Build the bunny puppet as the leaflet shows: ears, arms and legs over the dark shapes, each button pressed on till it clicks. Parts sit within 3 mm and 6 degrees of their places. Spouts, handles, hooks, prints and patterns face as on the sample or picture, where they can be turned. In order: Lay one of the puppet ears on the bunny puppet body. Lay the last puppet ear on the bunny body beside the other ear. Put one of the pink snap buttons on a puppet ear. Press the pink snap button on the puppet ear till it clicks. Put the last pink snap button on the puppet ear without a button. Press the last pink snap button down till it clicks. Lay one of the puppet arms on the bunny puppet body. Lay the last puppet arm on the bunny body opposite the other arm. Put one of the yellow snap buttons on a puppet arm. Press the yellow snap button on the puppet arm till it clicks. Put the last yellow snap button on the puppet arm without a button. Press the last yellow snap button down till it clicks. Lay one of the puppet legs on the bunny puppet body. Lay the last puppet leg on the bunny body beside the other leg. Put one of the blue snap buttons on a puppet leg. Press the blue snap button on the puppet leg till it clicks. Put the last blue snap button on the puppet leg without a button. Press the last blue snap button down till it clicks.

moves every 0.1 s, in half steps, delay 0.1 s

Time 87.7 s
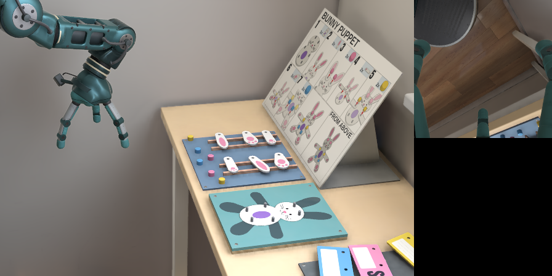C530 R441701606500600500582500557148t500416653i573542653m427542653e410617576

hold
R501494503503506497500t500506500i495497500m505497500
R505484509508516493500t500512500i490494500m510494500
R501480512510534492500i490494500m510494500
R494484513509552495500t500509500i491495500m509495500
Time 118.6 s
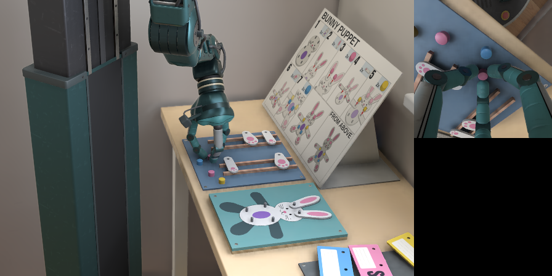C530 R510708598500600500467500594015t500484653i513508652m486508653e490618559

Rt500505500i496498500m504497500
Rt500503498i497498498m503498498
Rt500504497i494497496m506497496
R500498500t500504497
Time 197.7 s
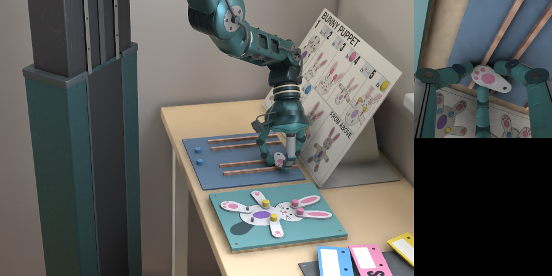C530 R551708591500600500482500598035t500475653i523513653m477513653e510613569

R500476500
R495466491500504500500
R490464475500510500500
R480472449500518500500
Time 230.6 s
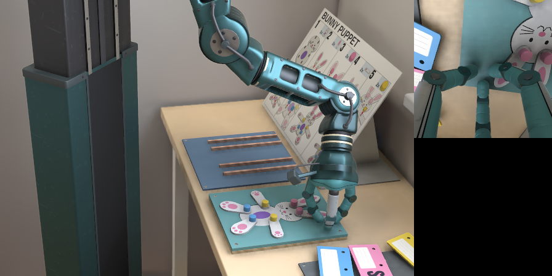C530 R569706533500600500510500600017t500483652i515509652m485508653e513615547

R501494502
R499488498
R497478497
R499472498
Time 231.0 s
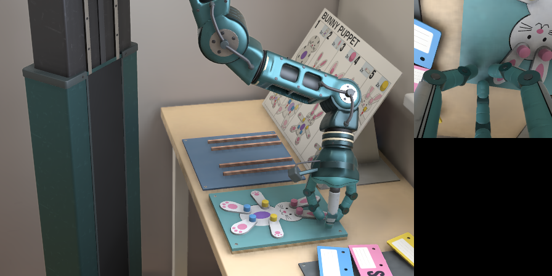C530 R569704533500600500510500600017t500483652i515509652m485508653e513615547

R498480501
R498492501
hold
hold
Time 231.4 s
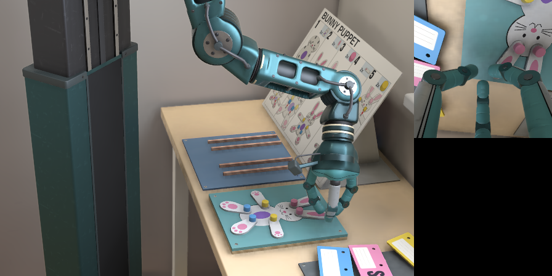C530 R569701533500600500510500600017t500483652i515509652m485508653e510616547

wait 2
R497500500
R496502501
R497512500
R500524500
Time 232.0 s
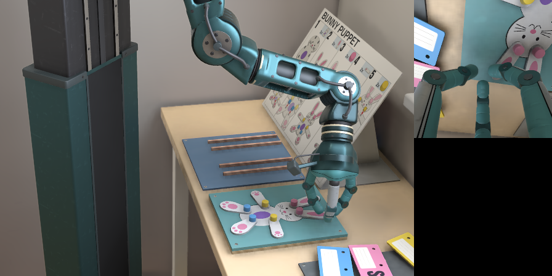C530 R568701533500600500510500600017t500483652i515509652m485508653e510616547

R500524500
R501518502
R503510503
R503504507
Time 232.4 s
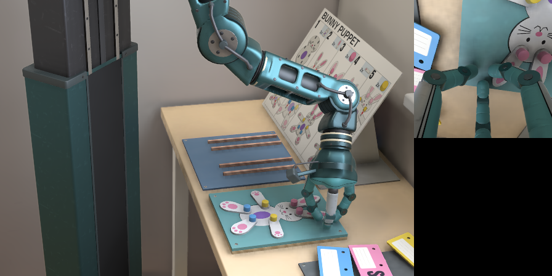C530 R569706533500600501510499600017t500483652i515509652m485508653e512615547

R503500507
hold
R500494500
R499488498
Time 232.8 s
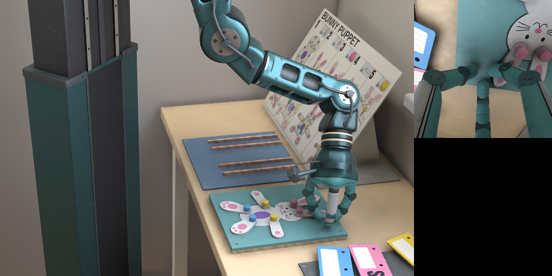C530 R569706534500600500510500600017t500483652i515509652m485508653e513615548

R499478498
R499472498
R499480498
R500492500
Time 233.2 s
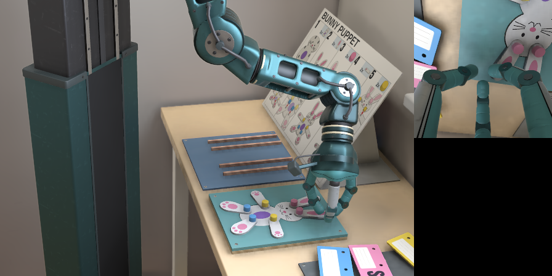C530 R569701534500600500510500600017t500483652i515509652m485508653e511616548

hold
hold
hold
R496488501t500497500i502501500m497502500
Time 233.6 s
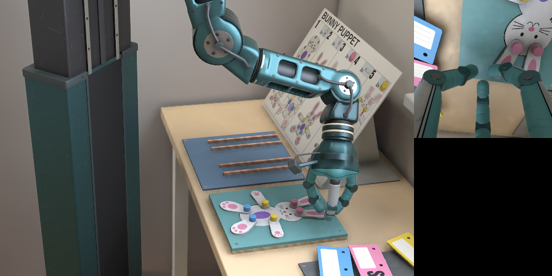C530 R569701534500600500510500600017t500483652i515509652m485508653e510616548

R488474502t500491500i507504500m492504500
R477452503t500486500i512507500m488507500
R468432505t500483500i515509500m485509500
R463422505t500482500i517510500m484509500
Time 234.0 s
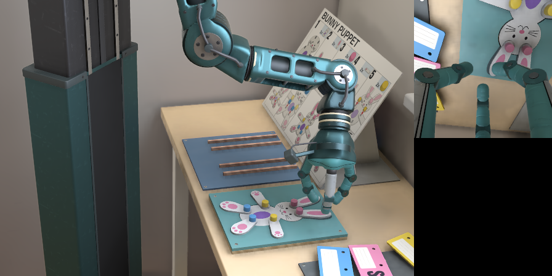C530 R566694534500600500510500600036t500473652i522513652m477513653e506617547

R464424503t500485500i514508500m486508500
R473442504t500491500
R484462503
R493482501
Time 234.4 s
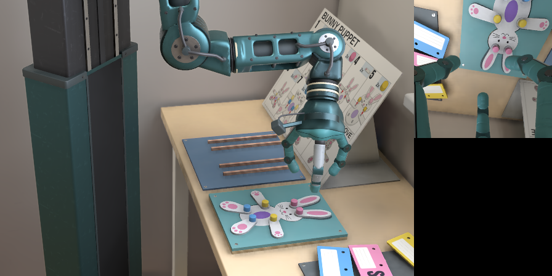C530 R559680535501600500510500600071t500456652i538522652m462522653e496619547

hold
R500500500
hold
R501500502t500503500i498499500m503498500
R505510503t500508500i493496500m507496500
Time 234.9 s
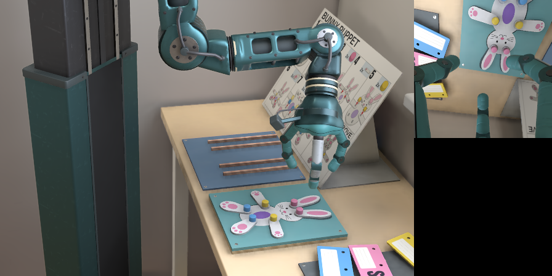C530 R559679535500600500510500600072t500455652i538522652m461522653e495619547

R513526507t500512500i490494500m511494500
R528550513t500502500i497499500m503499500
R539568520t500505499i494496498m507496498
R546578522t500503500i497498500m503498500
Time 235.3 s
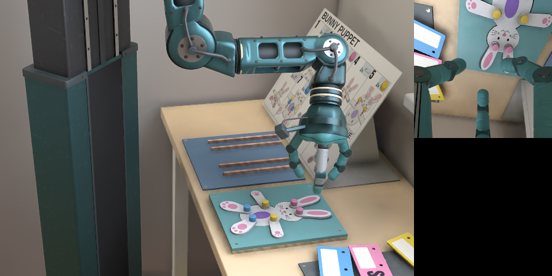C530 R563686537500600500510500600056t500463652i532518653m469518653e498618547

R544576523t500503499i497498499m503498499
R532558518t500504499i495497499m505497499
R519538511t500499500i501500500m499500500
R508530504t500502500i497498500m503498500
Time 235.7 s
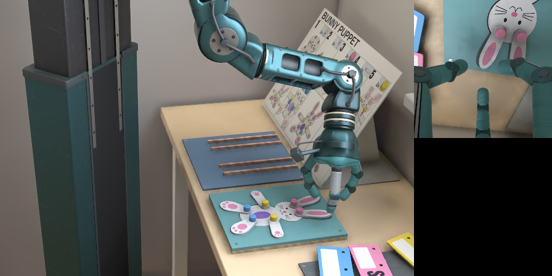C530 R571699541500600500510500600046t500468651i527516651m474515651e512616550

R503528500t500500501i501500501m499501501
R500526500t500501500i498499500m502499500
R500518500t500503500i496497499m505497499
R502510496t500500501i501500501m499501501
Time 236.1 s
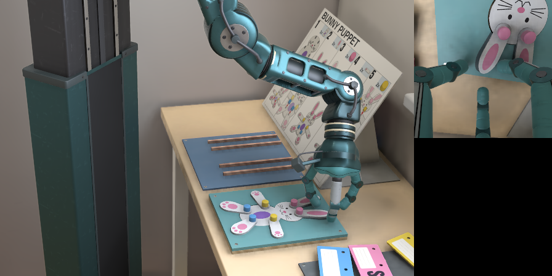C530 R572705542500600500510500600045t500468652i526515652m474515652e516614550

R502504493
R502500493m496502501
R502498496
R502494499
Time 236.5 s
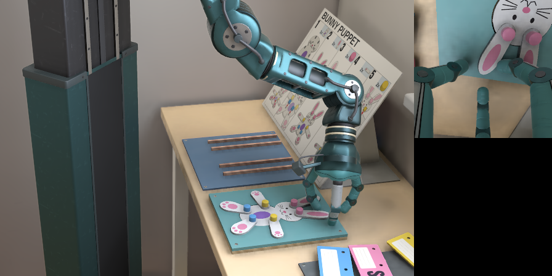C530 R572706540500600500510500600046t500468653i527516653m473516653e518614550

R500488503
R497480503
R498472501
R498478501
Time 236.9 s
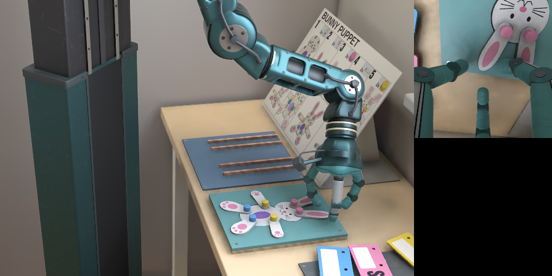C530 R572703541500600500510500600047t500468653i527516653m473516653e516614550

hold
hold
hold
R497490500t500495500i504503500m496502500
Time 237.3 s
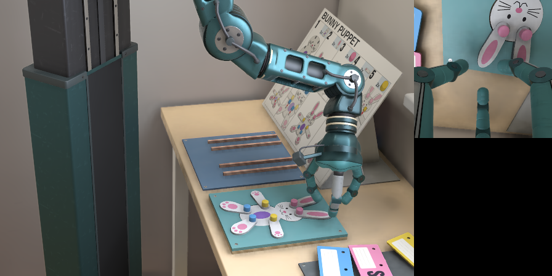C530 R572701541500600500510500600047t500468653i527516653m473516653e514615550

R489474499t500490500i509505500m491505500
R477452500t500488500i511506500m489506500
R468432502
R464420503
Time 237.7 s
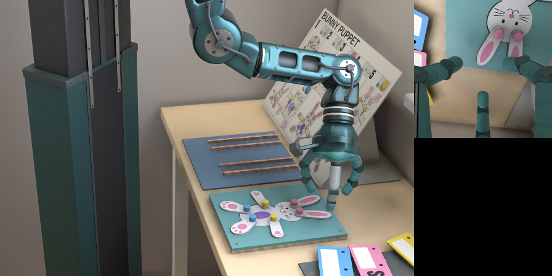C530 R569694541500600500510500600066t500458653i536521653m464521653e509616549

R464422503
R473440501
R483462501
R493482501
